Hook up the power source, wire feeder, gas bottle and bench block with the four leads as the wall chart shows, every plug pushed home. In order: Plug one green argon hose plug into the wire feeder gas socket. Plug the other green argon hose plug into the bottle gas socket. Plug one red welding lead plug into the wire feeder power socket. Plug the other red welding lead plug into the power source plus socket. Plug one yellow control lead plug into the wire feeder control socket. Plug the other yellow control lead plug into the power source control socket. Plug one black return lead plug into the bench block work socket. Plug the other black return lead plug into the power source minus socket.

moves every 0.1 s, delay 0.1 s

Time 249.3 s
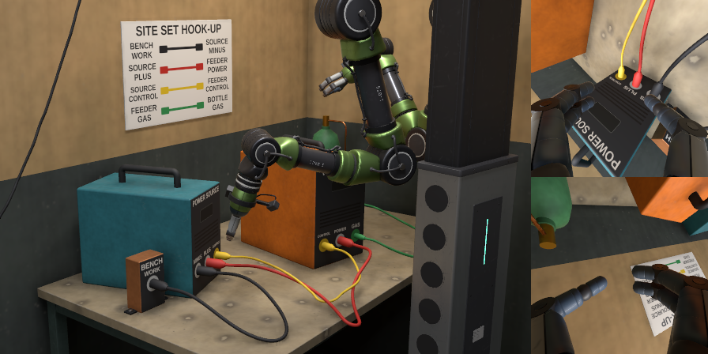C514 R547570822420559513469478407031t500476629i512524630m488524630e618597749 L482630666482572567471562427070t500544645i512457647m488457647e576593671

hold
hold
hold
hold
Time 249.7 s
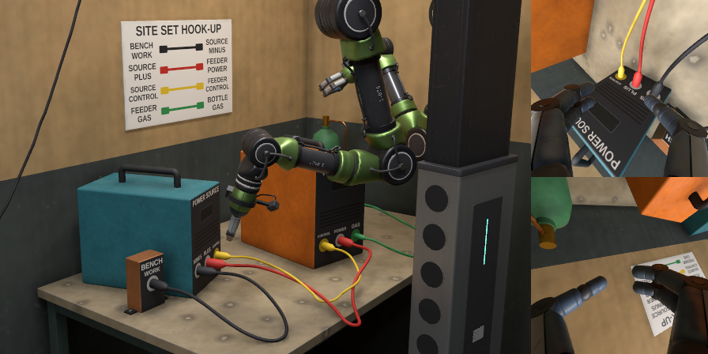C514 R548570822420559513469478407031t500476629i512524630m488524630e618597749 L482630666482572567471562427070t500544645i512457647m488457647e576593671

hold
hold
hold
hold
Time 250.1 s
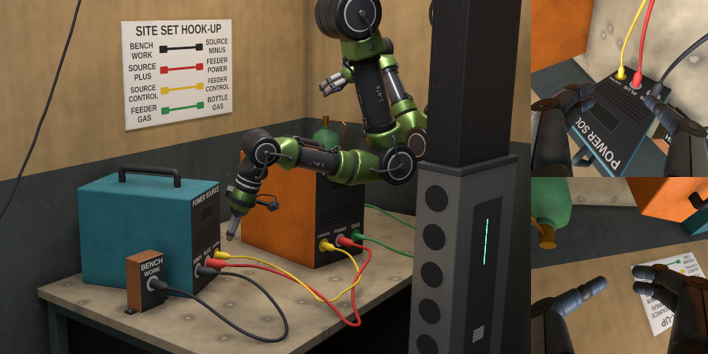C514 R547570822420559513469478407031t500476629i512524630m488524630e618597749 L482630666482572567471562427070t500544645i512457647m488457647e576593671

done
